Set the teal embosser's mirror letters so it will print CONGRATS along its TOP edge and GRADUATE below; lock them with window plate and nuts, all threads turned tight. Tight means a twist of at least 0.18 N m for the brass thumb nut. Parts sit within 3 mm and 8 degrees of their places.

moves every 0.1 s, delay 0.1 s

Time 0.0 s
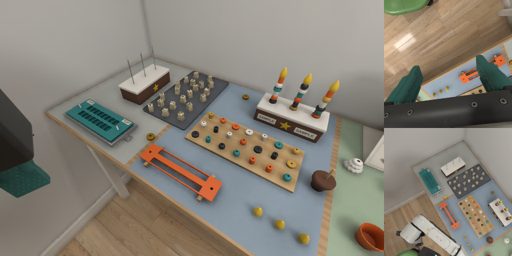C545 R466540258500600500444500583094e546499248 E556545

hold
R500498500
R500492500e500493500
R500485500e500485500
R500479500e500479500
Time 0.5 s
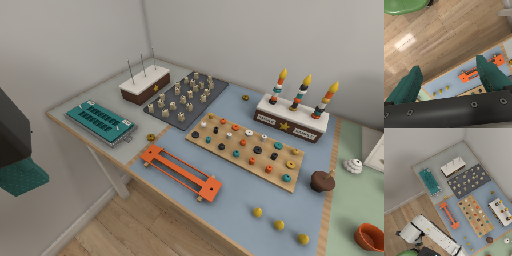C546 R466539258500600500444500583094e546499248 E556545

R500474500e499476499
R500475499e499477499
R500479499e500480500
R500481500e500481501
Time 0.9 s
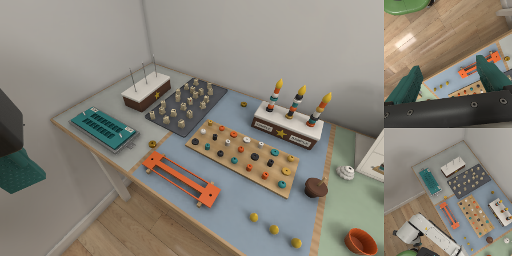C546 R466538258500600500444500583094e546498248 E556545

R500479500e500479500
R500479500e500479500
R500479500e500479500
R500479500e500479500
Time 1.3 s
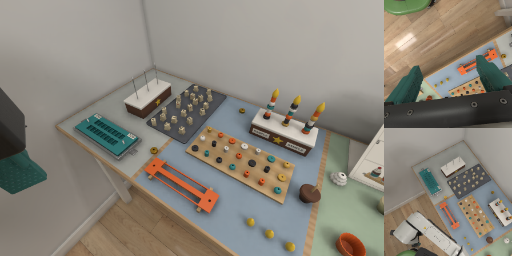C546 R466538258500600500444500583094e546498248 E556545

R500480499e500479500
R500481499e500480501
R500485500e500483501
R500492500e500491501
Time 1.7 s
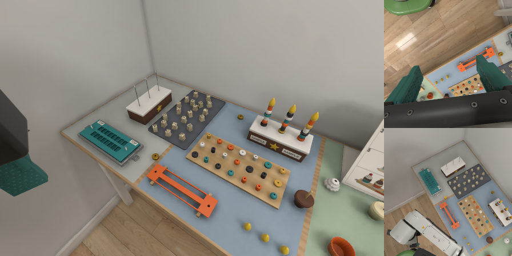C545 R466539258500600500444500583094e546499248 E556545

R500498500e500497500
hold
hold
hold
hold
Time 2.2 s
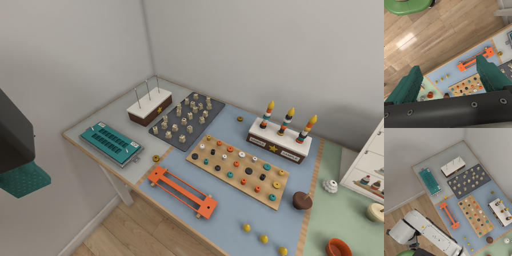C545 R466540258500600500444500583094e546499248 E556545

B502503502
B505510507
B510520513
B514529519
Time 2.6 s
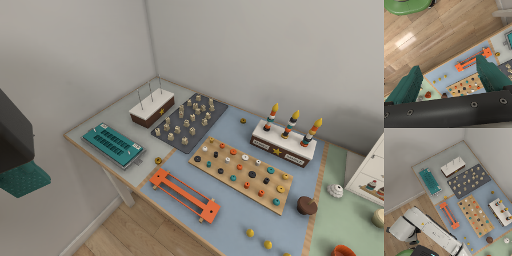C545 R466540258500600500444500583094e546499248 E556545

B518536525
B522543530
B524550533
B526555537
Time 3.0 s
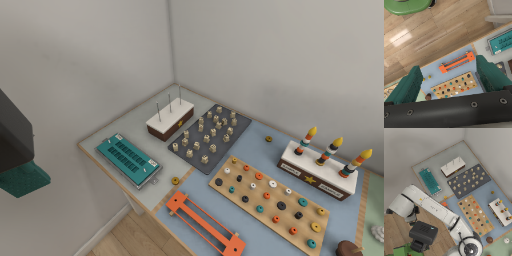C545 R466540258500600500444500583094e546499248 E556545

B528558539
B529559540
B529559540
B528558539
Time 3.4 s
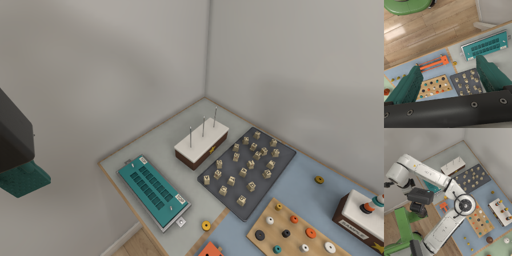C545 R466540258500600500444500583094e546499248 E556545

B526554537
B524549533
B521543529
B518536525
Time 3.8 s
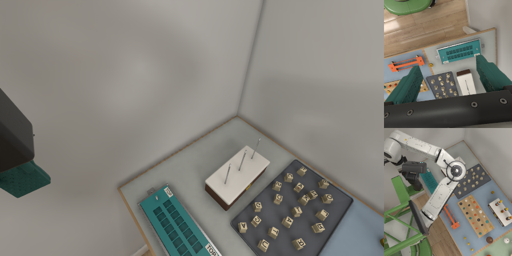C546 R466540258500600500444500583094e546499248 E556545

B514528519
B510519512
B505509506
hold
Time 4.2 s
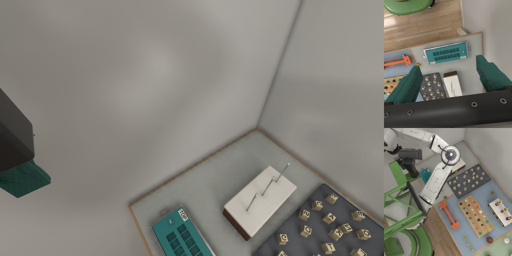C546 R466540258500600500444500583094e546499247 E556545

hold
hold
hold
hold
B500500500 E496502
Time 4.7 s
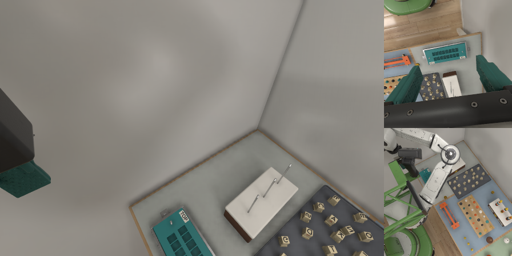C545 R466540258500600500444500583094e546499248 E556545

E477510
E446522
E412536
E387547
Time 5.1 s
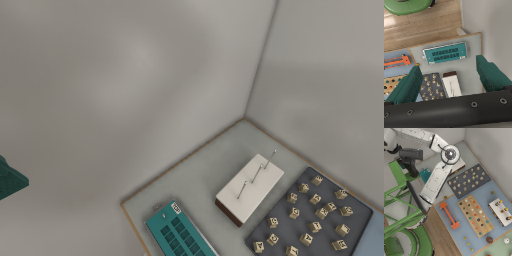C550 R461538253500600500429500571094e541497258 E545550

E377551
E385548
E409538
E444524
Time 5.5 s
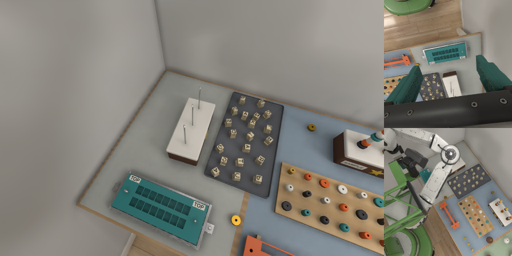C562 R454534236500600500404500528094e522493279 E516562

hold
hold
hold
hold
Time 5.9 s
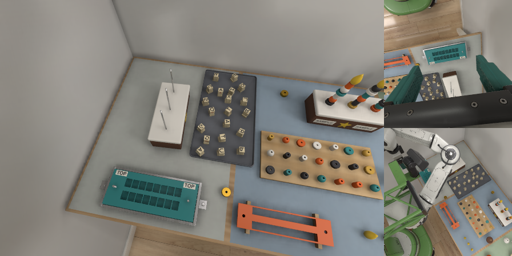C564 R454533233500600500402500519094e518493282 E511564

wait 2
R506506507500502500460
R513513516499505500460
R521523527499510500460
R527530535499514501500
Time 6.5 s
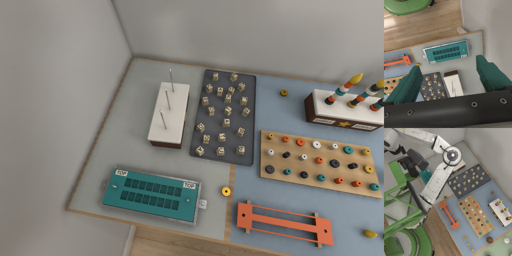C564 R457537237500600499403500524094e526497285 E511564

R532534541498519501500
R533536543497522501460
R533536542498524501460
R533536542498525501460
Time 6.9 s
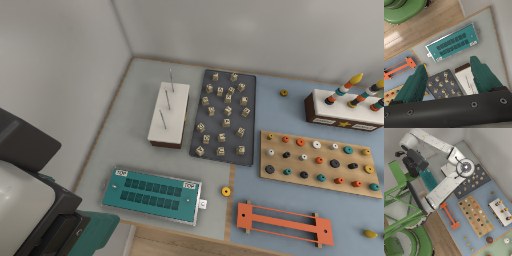C564 R471552255498600496414500551066e550508288 E511564

R533535543498527502462
R532536543498528502500
R533536543498528502500
R532536543499528503500
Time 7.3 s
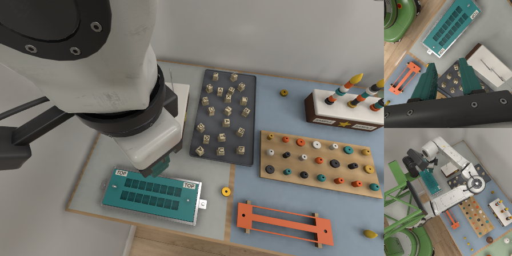C564 R485568273493600495441500581030e573520284 E511564

R532535543499528503500
R532535544499527503500e535528481
R533536544500526502500
R533536543500524502500
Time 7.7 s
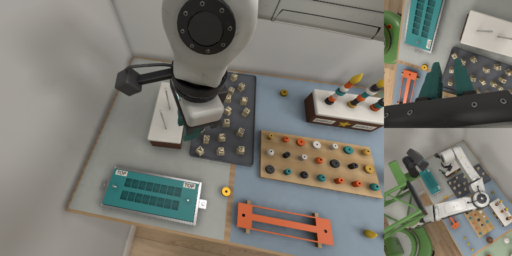C564 R499584292487599497478501598024e588531276 E511564

R531535542500521502500
R530532540501518502500
R525527534501514502500
R520522527501510501500
